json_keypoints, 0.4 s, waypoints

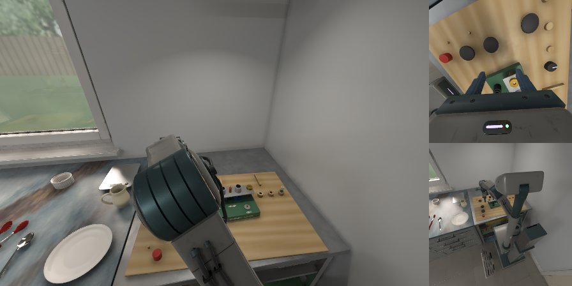R 514 210 1034, 1 -1 -100, 95 -31 1, 68. Base. Camera 13 137 1539, 87 -13 -48, -14 -99 0
{"arm": {"points": [513.1, 210.6, 1154.0, 472.5, 223.5, 1033.5, 556.2, 196.3, 1034.5]}, "base": [0.0, 0.0, 0.000]}

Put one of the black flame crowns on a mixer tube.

{"arm": {"points": [505.8, 267.6, 1097.2, 465.2, 281.7, 976.8, 548.6, 253.4, 977.6]}, "base": [-0.3, 0.0, -0.001]}
